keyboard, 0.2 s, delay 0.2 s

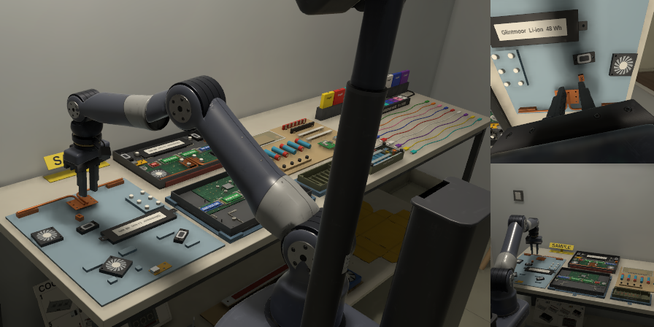R -322 718 1238, 0 100 0, -51 0 -86, 26. Base. Camera 809, 5 44 90, 99 -10 0

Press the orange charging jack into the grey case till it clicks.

> a3 f14 s1
